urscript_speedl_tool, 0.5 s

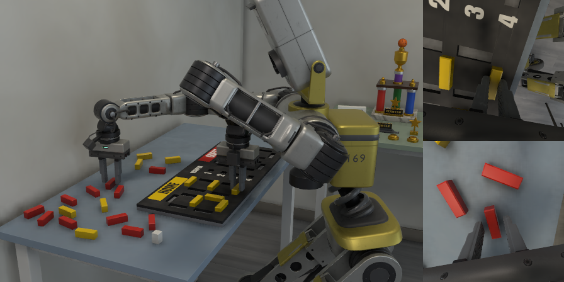R -303 566 1362, 0 100 -1, -97 0 25, 33. L 71 555 1278, 0 100 1, 91 0 -40, 15. Base. Camera 592, 0 31 95, 100 0 0

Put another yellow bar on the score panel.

speedl(in_tool([0.001, 0.000, 0.005, 0.00, 0.00, 0.00]), a=5) # right
rq_move(255) # right
speedl(in_tool([0.000, -0.002, 0.004, 0.00, 0.00, 0.00]), a=5) # left
rq_move(179) # left
set_base([0.000, 0.000, 0.000])
